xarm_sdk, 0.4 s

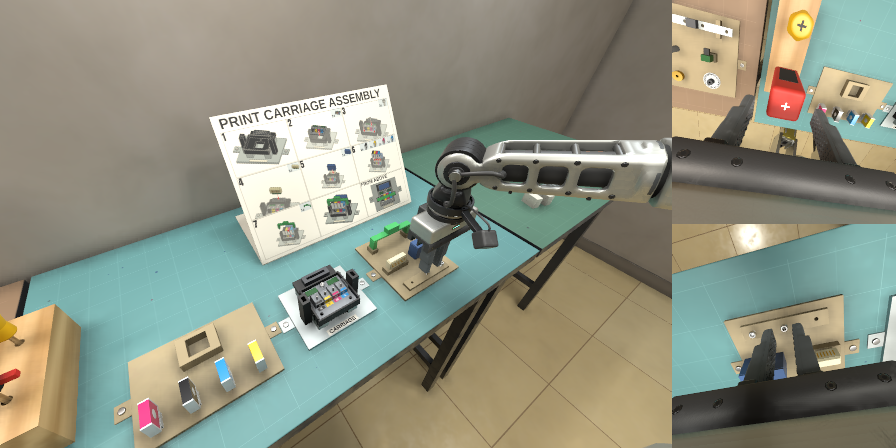R 413 -308 46, -1 0 -100, -26 96 0, 20. L 355 315 248, 0 0 -100, 26 -97 0, 64. Base. Camera 121 -26 451, 73 -23 -65, -30 -95 0
right.set_servo_cartesian([412.7, -308.0, 46.0, 180.0, -0.5, -164.7])
right.set_gripper_position(156)
left.set_servo_cartesian([354.8, 315.2, 248.1, 179.8, 0.0, 15.2])
left.set_gripper_position(496)
base.move(0.0, 0.0, 0.0)

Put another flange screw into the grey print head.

right.set_servo_cartesian([413.1, -308.1, 41.7, 180.1, -0.4, -164.7])
left.set_servo_cartesian([354.6, 315.6, 247.9, 179.9, 0.0, 15.2])
